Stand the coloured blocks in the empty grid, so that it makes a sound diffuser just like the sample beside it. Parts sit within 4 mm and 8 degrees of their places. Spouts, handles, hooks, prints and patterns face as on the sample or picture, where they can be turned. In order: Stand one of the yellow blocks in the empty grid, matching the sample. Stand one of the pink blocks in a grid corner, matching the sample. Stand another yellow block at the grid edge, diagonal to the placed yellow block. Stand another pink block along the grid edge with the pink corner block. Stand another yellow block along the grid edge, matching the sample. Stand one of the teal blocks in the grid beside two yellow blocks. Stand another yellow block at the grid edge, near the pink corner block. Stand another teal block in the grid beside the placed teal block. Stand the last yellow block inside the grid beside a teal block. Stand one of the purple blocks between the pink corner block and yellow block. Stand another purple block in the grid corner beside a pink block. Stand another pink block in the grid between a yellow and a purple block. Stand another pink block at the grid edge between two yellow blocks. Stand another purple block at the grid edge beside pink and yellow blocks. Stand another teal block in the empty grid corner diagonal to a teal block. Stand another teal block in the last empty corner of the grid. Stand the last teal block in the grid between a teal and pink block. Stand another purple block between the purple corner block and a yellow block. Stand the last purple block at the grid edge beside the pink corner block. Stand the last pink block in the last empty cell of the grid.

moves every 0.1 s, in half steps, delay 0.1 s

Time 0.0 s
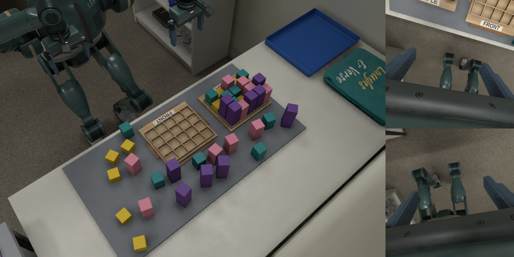C558 R396706445499600500425500434110e327664417 L495692466501600500425501434110e476656537

hold
B503500499
B511502497
B523503494
B534504491
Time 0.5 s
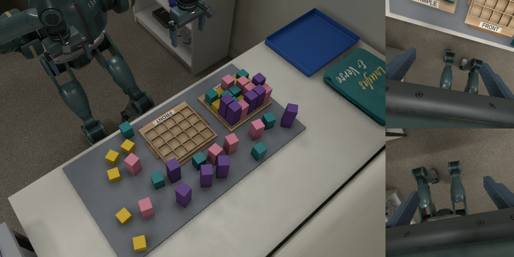C558 R399705441500600500424500435110e330664414 L498692462501600500424501435110e480656533

B544506488
B551507486
B557507485
B561507484
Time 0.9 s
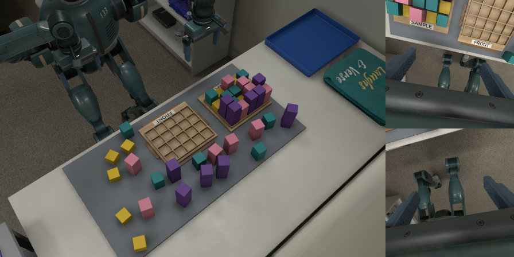C558 R410706428499600500422500437110e338664405 L510692445501600500422500437110e491656519

B564508483
B564508483
B562508483
B559507484
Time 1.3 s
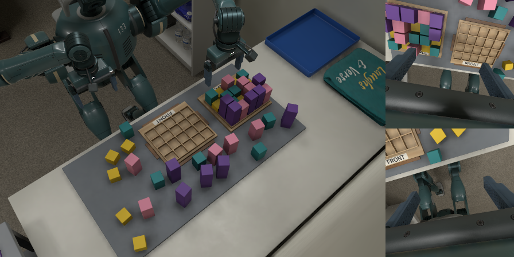C558 R426706406499600500419500441110e352664388 L526692418501600500419500442110e512656494

B552506486
B545505488
B536505490
B526504492
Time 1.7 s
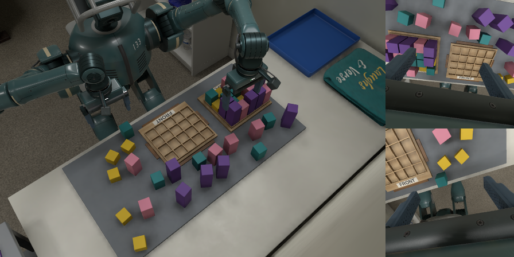C558 R438706387499600500416500445110e366664370 L539692395501600500416501445110e530656467

B516502495
hold
hold
hold
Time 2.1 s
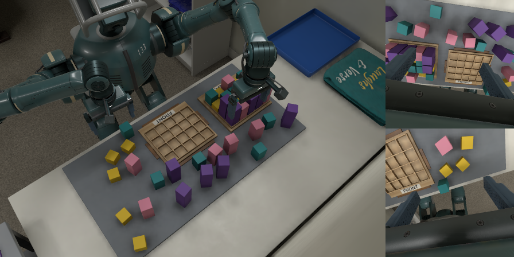C558 R440706384499600500416500446110e367664367 L541692391501600500416501446110e533656463

hold
hold
hold
R496512493
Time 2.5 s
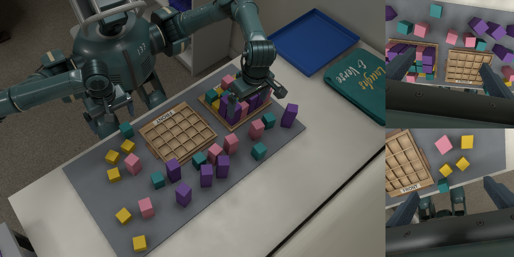C558 R440706384499600500416500446110e367664368 L540692391501600500416501446110e532656464

R492530483500502500500
R488554469500506500500
R483572460500508500460
R478584452500510500460e468542487
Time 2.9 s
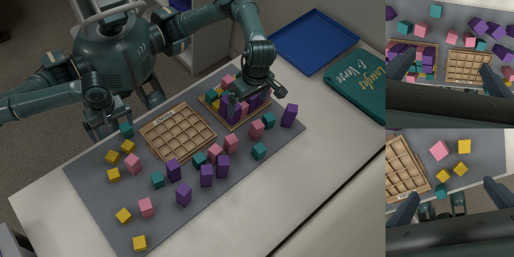C558 R437717378499600500414499449104e363671365 L541692391501600500416500446110e533656464

R479590450500510500460e468544489
R482592455498510499462e474546488
R483596460498510499500e478546490
R486596469500510500500e486540490
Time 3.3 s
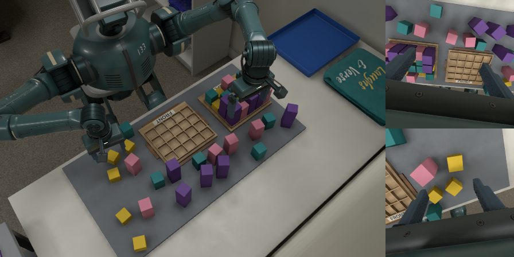C558 R433738368499600500410499456068e357681362 L541692391501600500416500446110e533656464

R490590478500510500500
R495566488498508499500
R499542496
R501518498500502500500
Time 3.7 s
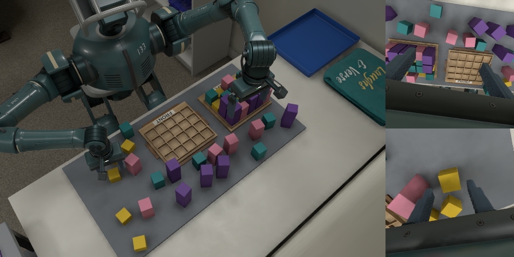C558 R431753365500600500408499461057e357687360 L541692391501600500416501446110e533656464

R500506500
hold
hold
R500504500
R499512502
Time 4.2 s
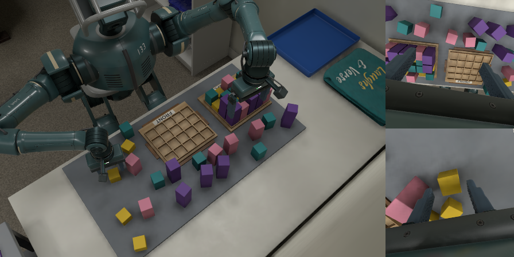C558 R431754365499600500408499461057e357688360 L541692391501600500416501446110e533656464

R499526502
R499536502
R500532500
R500522500
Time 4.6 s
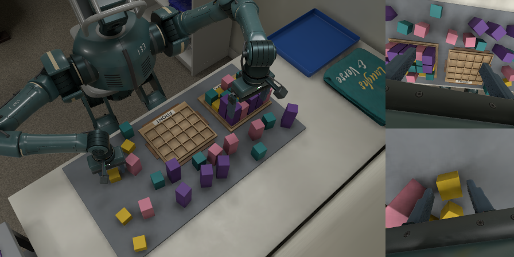C558 R431759365499600500408500461057e357690359 L541692391501600500416501446110e533656464

hold
R500502500
R500500500
hold
R500500500500500500460
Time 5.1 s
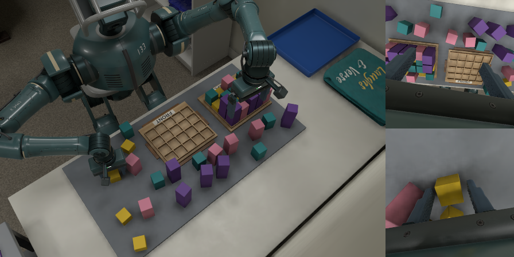C558 R431762365499600500408500461057e358691359 L541692391501600500416501446110e533656464

R500500500500500500460
R500500500500500500460
R500500500500500500460
R500500500500500500462
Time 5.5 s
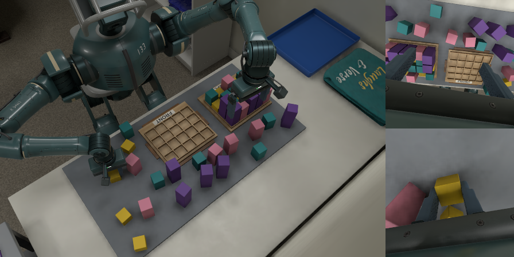C558 R431762365499600500408500461037e358691359 L541692391501600500416501446110e533656464

hold
R500498500
R500490500 L500504500
R500476500 L498510501
R500452500500496500500e493476508 L498520501
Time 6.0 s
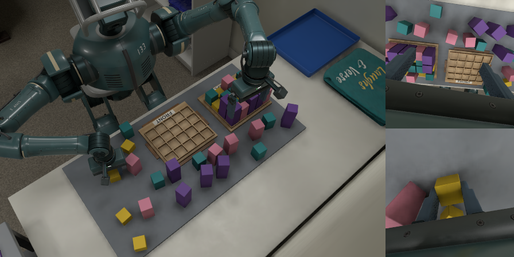C558 R431759365500600500408500461037e357690359 L540693391501600500416500446110e533656464

R500430500499494502500 L498530501500502500500
R503412505499492502500 L495542503
R509404513500490500500 L495550503500502500460
R525414534500490500500 L494556505500504500460
